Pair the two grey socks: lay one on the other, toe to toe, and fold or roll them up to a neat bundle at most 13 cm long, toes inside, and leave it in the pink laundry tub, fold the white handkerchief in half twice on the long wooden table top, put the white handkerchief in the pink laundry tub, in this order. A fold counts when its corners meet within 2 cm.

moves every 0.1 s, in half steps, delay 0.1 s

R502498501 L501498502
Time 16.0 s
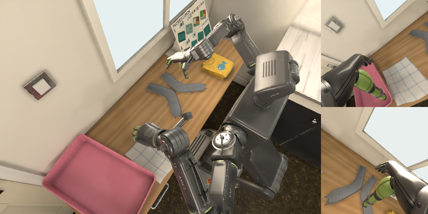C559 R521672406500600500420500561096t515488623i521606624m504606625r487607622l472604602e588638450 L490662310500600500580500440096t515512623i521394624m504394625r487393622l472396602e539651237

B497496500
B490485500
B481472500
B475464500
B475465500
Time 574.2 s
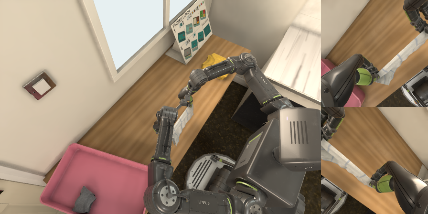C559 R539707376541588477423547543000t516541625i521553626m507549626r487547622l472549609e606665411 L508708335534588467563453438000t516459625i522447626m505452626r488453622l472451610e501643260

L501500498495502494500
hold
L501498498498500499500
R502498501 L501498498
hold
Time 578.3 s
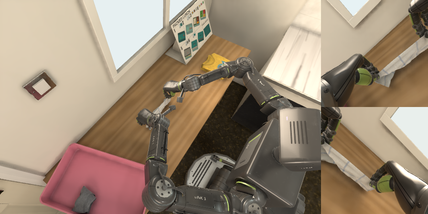C559 R512718396491599505413490548000t516541625i520553626m507549626r487547622l472549609e609674413 L481719356493600507570510430000t516459625i522447626m505452626r488453622l472451610e498650261

R540530472506500508500 L536530469508498509500
R540532472505500510500 L534534468508500509500
R538530471505500510500 L534530468510500509500
R537534473507500511500 L534534468508500509500
R537534473507500511500 L534534470508500509500
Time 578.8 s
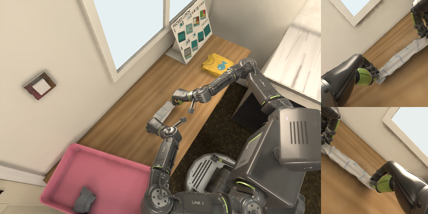C559 R523727389482598510414480548000t517541625i520553626m507549626r487547622l472549609e616679416 L491727348485598515569521431000t516459625i522447626m505452626r488453622l472451610e496656255

R536532475505500510500 L533532472508498509500e493528496
R532526478504500507500 L528526475506498508500
R525520485504500507500 L522520482505500506500
R515510492 L512512489503500503500
R505504497
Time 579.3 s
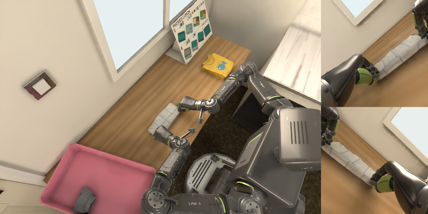C559 R531734382473595514417470546000t517541625i520553626m507549626r487547622l472549609e621687416 L500735342479595522568530433000t516459625i522447626m505452626r488453622l472451610e494663253

hold
hold
R507500496t502528486r500501500l500501500 L507500492t502471486i497520491
R515502492t501517492i500492497m498498498r500507501l498506501e502496501 L512504487t501482492i498510496m499500498r499493501l499495501
R512502493t499495498i501509500m498513500r498520502l498516501 L509502490t499505499i499492500m499490499r499481501l498483501
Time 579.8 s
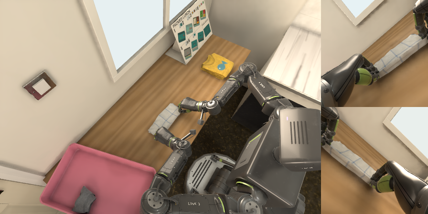C559 R532735382473595514417469546000t516541625i520553626m507549626r487547622l472549609e621688416 L501735341479595522567531433000t517459625i522447626m505452626r488453622l472451610e494664253

Rt498480500i500519500m499522500r500524500l500523501 Lt498522500i499482499m499477501r499472501l499475500
Rt498475501i499519500m499520500r500517499l502522499 Lt499525500i499480499m500475500r501482499l501478499
Rt499482501i500515499m499514499r502508498 Li500484499l502488499
Ri500506499m499507499r501506499 Lt500507500r501496499l501495499
R501496496t500499500m500504500 L502498499t500501500i500498500m500498500
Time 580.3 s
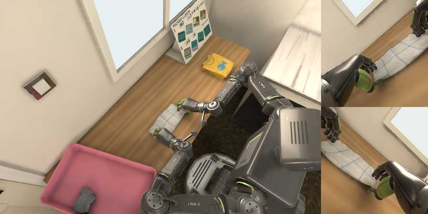C559 R533736381473595515417469546037t515520624i521573626m504571625r487571622l472576610e621687416 L502736340478595522567531433039t515481624i521427625m504426625r488427622l472424610e494665253

R511494491 L511496491
R519492485 L519494485
R524492482 L522492482
R522488483 L522488482
R514474489 L516474488e504480495
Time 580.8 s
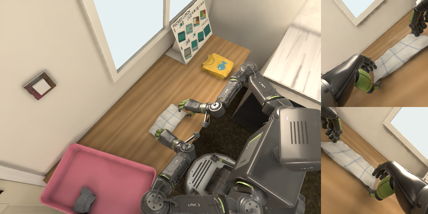C559 R537735378473595515417469546042t515519624i521575625m504575625r487576621l472577609e622688416 L505735337478595522567531433042t515482624i521425625m504424625r488424622l472423609e494665252

R504456499 L505456497e507464492
R500438515499498496500 L499434502498506501500e510454480
R497432530498492491500 L498424506496516501500e515446465
R494456555494486486500 L491448516492534500500e514458458
R492488575491482481500 L486480525486552498500e511474462
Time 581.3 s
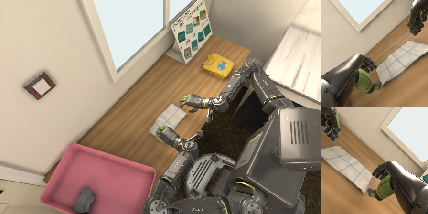C559 R538723381476596514415472544041t515519624i521575625m504575625r488576621l472577609e625680418 L506722337479595522564530429042t515482624i521425625m504424625r488424622l472423609e496655247

R489500578491480483500 L483496530484560499500e509476478
R491504566494482486500 L485498529486560498500e508480494
R495502544497490491500 L489498522490550499500
R499502525498494493500 L493498517494538500500
R499500516499496496500 L494498513494532498500e511466526
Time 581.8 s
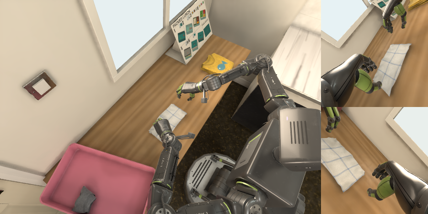C559 R536722398489599504406488532041t515519624i521575625m504575625r488576621l472577609e635675419 L503720344491598517522518404042t515482624i521425625m504424625r488424622l472423609e499648243

R500500515499496498500 L492498512494530498500e506482523
R500500508 L492496514494530500500e494514515
L494498513494532500500e479550506
R501496498500500500500 L495496511494534500500e474568503
L492498512492536500500e478570512
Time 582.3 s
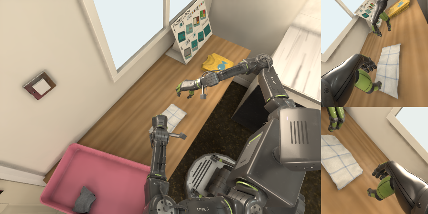C559 R535723401491600502405491529041t515519624i521575625m504575625r488576621l472577609e635675419 L500720348495599513493512401042t515482624i521425625m504424625r488424622l472423609e499648247

L490498518490542499500e483560535
L491498522490550499500
L491496522492548498500
L492498519492540498500
L494498515494532500500
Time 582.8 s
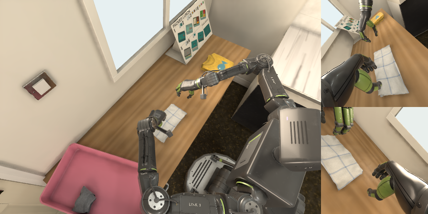C559 R535722401491600502405491529041t515519624i521575625m504575625r488576621l472577609e635675419 L498720353500600504455504411042t515482624i521425625m504424625r488424622l472423609e495663257

L497498510496524501500
L499498504
L500498500
L501498498500500500500
R501498498
R497500497500498500500 L502500501
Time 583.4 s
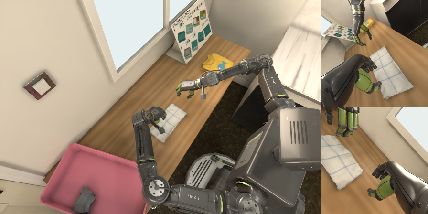C559 R535722401491600502405491529041t515519624i521575625m504575625r488576621l472577609e635675419 L496720356501600500440500420042t515482624i521425625m504424625r488424622l472423609e495666265

R483502489502492507500 L508508509
R466504480502484513500 L515516519
R455508476503480518500 L520520525e505504524
R451508475503478520500 L523522528e507504527
R450508473502476521500 L523522528e507506531
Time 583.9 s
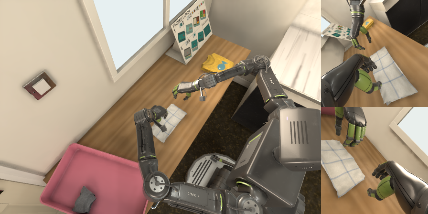C559 R528724398483599503403483519041t515519624i521575625m504575625r488576621l472577609e632677419 L499723360501600500440500420042t515482624i521425625m504424625r488424622l472423609e496667269

R451508475502476521500 L523524528e507512531
R453514476503478520500 L522530525
R459522477503480518500 L520536523
R472532483502486513500 L513542514
R488536492500494506500 L507544506
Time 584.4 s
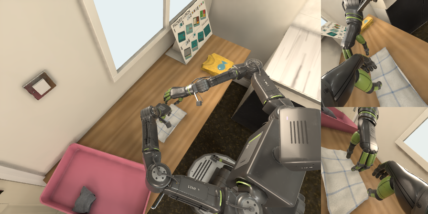C559 R514728391466594499406465498041t515519624i521575625m504575625r488576621l472577609e625683417 L505731367501600500440500420042t515482624i521425625m504424625r488424622l472423609e497671277

R497530497 L504538499
R500520500 L502524499
R500510508 L501512498
R498504520
R496500526e499484502
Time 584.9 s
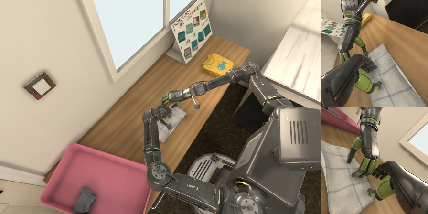C559 R512735391463593498407463495041t515519624i521575625m504575625r488576621l472577609e624688417 L506740368500600500440500420042t515482624i521425625m504424625r488424622l472423609e498676278

R496500526e499484502
R497498524e498486501 L499502496500500500500
R498500520e496488501
R499504512
R501506504
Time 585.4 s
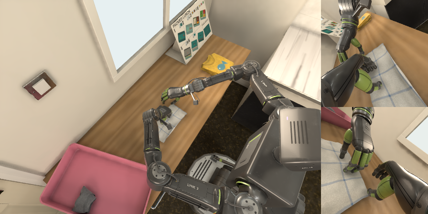C559 R511736398463593498407463495041t515519624i521575625m504575625r488576621l472577609e624684417 L505740368500600500440500420042t515481624i521425625m504424625r488424622l472423609e498676278

R500506500
L501502498t499500501
R501502498
R501500498t500498500
R501492498
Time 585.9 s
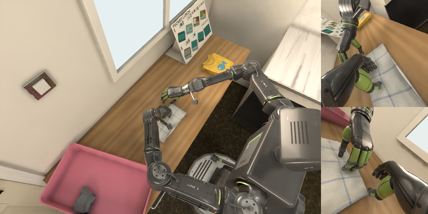C559 R511737399463593498407463495040t515520624i521575625m504575625r488576621l472577609e624685417 L506740368500600500440500420042t515482625i521425625m504424625r488424622l472423609e498676279

R501480498
R501466498
R504456499 Lt498500499
R518450501501498496500
R534448506500498492500
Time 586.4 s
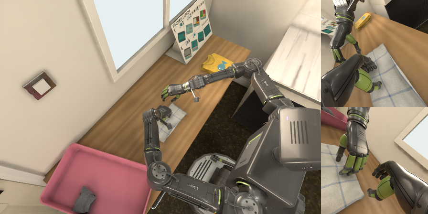C559 R512729399463593498407463495042t515518624i521575625m504575625r488576621l472577609e625681417 L505740368500600500440500420042t515482625i521425625m504424625r488424622l472423609e498676279

R551458511501498488500
R563474512502496486500
R567480514500496485500
R567482514501496484500 Lt499499500
R565482513503494484500
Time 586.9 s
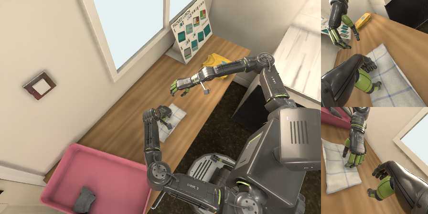C559 R528721403474597498404474492042t515518624i521575625m504575625r488576621l472577609e636673419 L506740368500600500440500420042t515482624i521425625m504424625r488424622l472423609e498676279

R565482513503494484500e545484497
R565482513501496484500e541484495
R563482512500496485500
R555484510500496485500t500501500 Lt499499501
R548488508501498488500
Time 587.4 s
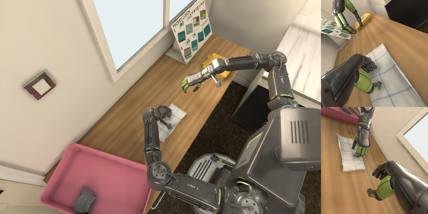C559 R546717407488599499401488488042t515518624i521575625m504575625r488576621l472577609e649669418 L505740368500600500440500420042t515482624i521425625m504424625r488424622l472423609e498676279

R538488507501498490500
R527490506500498492500
R514494502
hold
Lt499499499
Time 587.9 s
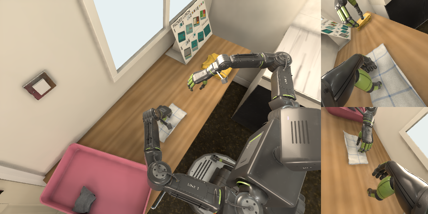C559 R554715409495600499401495486041t515519624i521575625m504575625r488576621l472577609e655669417 L505740368500600500440500420042t515481625i521425625m504424625r488424622l472423609e498676279

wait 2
R501498498 Lt499498500i500501500m500501500r500502500l501501500
Lt500495500i500505500m500504500r500505500l501505500
Lr500505500
Li500505500m500504500r500505500l500505500
Lt500496500i500505500m500504500r500505500l500505500
L501504496t500496500i500506500m500504500r500505500l500505500
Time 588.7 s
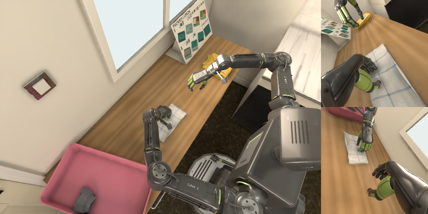C559 R554715409495600499401495486041t515519624i521575625m504575625r488576621l472577609e655669417 L505740368500600500440500420034t515478624i521430626m504428625r488429622l473428609e498676279

Lt500496500i500506500m500504500r500506500l500505500
Lt500495500i500506500m500504500r500506500l500505500
Li500506500m500504500r500506500l500505500
Lt501495500i500506500m500504500r500506500l500505500
Lt501494500i500506500m500504500r500506500l500505500
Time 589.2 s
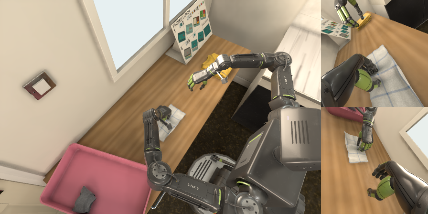C559 R554715409495600499401495486041t515519624i521575625m504575625r488576621l472577609e655669417 L505740368500600500440500420023t514475624i521438626m504435625r488438622l473436609e498676279

Li500507500m500504501r500506500l500505500
Lt500494500i500507500m500504501r500506500l500505500
Lt500494500i500508499m500505500r500506500l500505500
Lt500494500i500508498m500506500r500506500l500505500
L499504496t500493499m500506499r500505499l500505500
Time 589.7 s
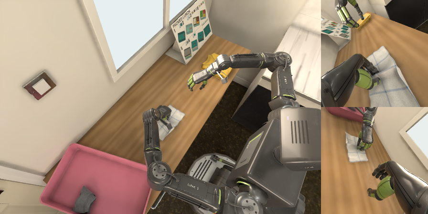C559 R554715409495600499401495486041t515519624i521575625m504575625r488576621l472577609e655669417 L506740369500600500440500420009t515469625i521447626m504441626r488448622l472444609e498676279

Lt500496500m500506500l500506500
Lt500497499m500506500
Li500502499m500506499
Lt500493498m500501499
Lt501482495i499507497m501502498
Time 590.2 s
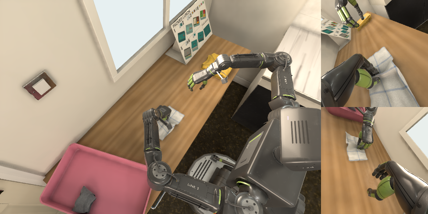C559 R554715409495600499401495486041t515519624i521575625m504575625r488576621l472577609e655669417 L505740369500600500440500420002t515468625i521452625m504450626r488453621l472451609e498676279

Lt503472490i498511495m501505497
Lt504466486i498514493m501507496
Lt504467486
Li501516493
hold
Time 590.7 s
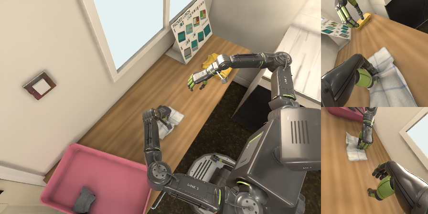C559 R554715409495600499401495486041t515519624i521575625m504575625r488576621l472577609e655669417 L505740369500600500440500420000t515464625i521450625m505451625r488452621l472451609e498676279

hold
Lm500507497
hold
L501506496
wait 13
L499502496
L500498494
L499494496
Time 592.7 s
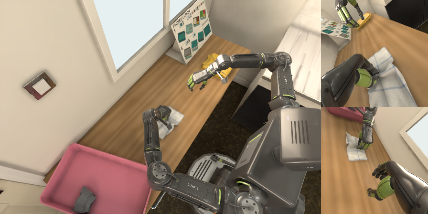C559 R554715409495600499401495486041t515519624i521575625m504575625r488576621l472577609e655669417 L505740369500600500440500420000t514464625i521450625m505451625r488453621l472451609e498676279

L501490496
L501478496
L501466496e501476498
L501458498
L501456498
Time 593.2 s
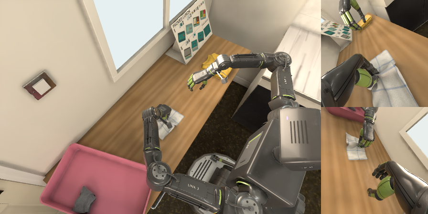C559 R554715409495600499401495486041t515519624i521575625m504575625r488576621l472577609e655669417 L505735368500600500440500420000t514463624i521450625m505451625r488453621l472451609e498673278

L499464498
hold
L501496496
hold
L501498498
hold
R510492501501500502500 L502484501
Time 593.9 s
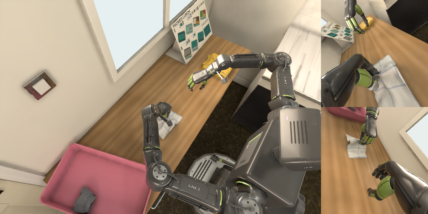C559 R554715409495600499401495486041t515519624i521575625m504575625r488576621l472577609e655670417 L505729368500600500440500420000t514463624i521450625m505451625r488453621l472451609e498670277

R522484509501500504500 L505462504
R535474515500500508500 L508444507
R543470517499500510500 L510440507e508468509
R543470517497500510500 L514440510e511466514
R541472516498500508500 L516442515e513472520
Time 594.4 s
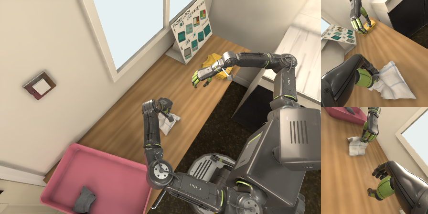C559 R561711413489599499402489486041t515519624i521575625m504575625r488576621l472577609e664671415 L507719370500600500440500420000t514463624i521450625m505451625r488453621l472451609e499665279

R535476515500500508500 L522452525e516478530
R528480510500500506500 L528462533e520482537
R519486508 L533472537e522486544
L531480536
R501496498500500500500 L523484528
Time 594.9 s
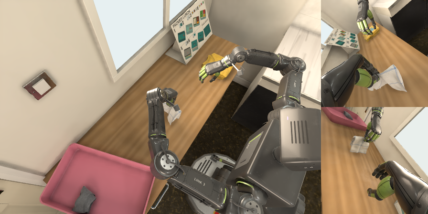C559 R569705417483599498402483486041t515519624i521575625m504575625r488576621l472577609e673673411 L513707378500600500440500420000t514463624i521450625m505451625r488453621l472451609e503659286

L518488518
L510492509
L503496503
hold
hold
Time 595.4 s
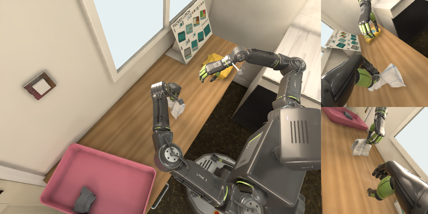C559 R569705417483599498402483486041t515519624i521575625m504575625r488576621l472577609e673673411 L517705384500600500440500420000t514463624i521450625m505451625r488453621l472451609e506658292

hold
L501498496
hold
hold
hold
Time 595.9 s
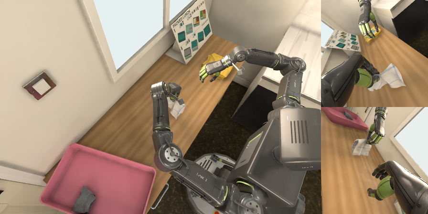C559 R569705417483599498402483486041t515519624i521575625m504575625r488576621l472577609e673673411 L517705384500600500440500420000t514463624i521450625m505451625r488453621l472451609e506658292

hold
hold
hold
hold
hold
hold
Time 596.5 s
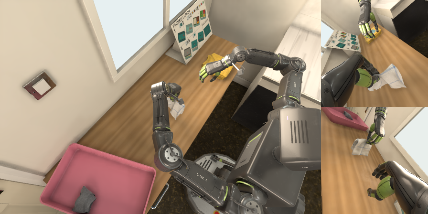C559 R569705417483599498402483486041t515519624i521575625m504575625r488576621l472577609e673673411 L517705384500600500440500420000t514463624i521450625m505451625r488453621l472451609e506658291

hold
L493510488
L486522477
R499496496 L476526468
L473526463502500499500
L468524459503500497500e478514460
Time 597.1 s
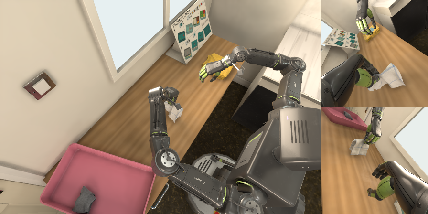C559 R569705417483599498402483486041t515519624i521575625m504575625r488576621l472577609e673673411 L513710379500600501440501420000t514463624i521450625m505451625r488453621l472451609e504660288

R497498495 L467520457505500497500e479510458
R484502491500496500500 L467516455505500497500
R467508484501492498500 L467516455506500495500
R452512478501492496500 L466516454506502495500
R447512476501490496500 L466518454506500495500
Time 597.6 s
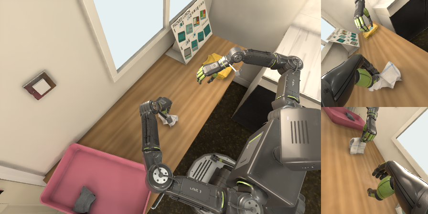C559 R564706414484599497403484483041t515519624i521575625m504575625r488576621l472577609e669672412 L505716367503600505440506420000t514463624i521450625m505451625r488453621l472451609e498665275

R447512476501488496500e447486518 L467522457506500495500
R447510474501490498500e444482515 L468524459508500494500
R447510474502490499500e444488513 L472528460509500492500
R447512476503490497500 L472534460509500492500
R447514476501488496500 L471534462509500492500e494530463
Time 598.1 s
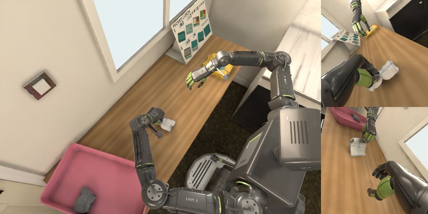C559 R549710408488599497405487473041t515519624i521575625m504575625r488576621l472577609e654669417 L497724356509599512441515421000t514463624i521450625m505451625r488453621l472451609e494673263

R447512476501488496500 L470534462508500494500e498528466
R449510475501490498500 L471532462510500495500e499532466
R451510475501492498500e443500502 L475532464511500493500e499532468
R458508481501492498500 L478526468508500494500
R471510485501494498500 L483522474506500495500
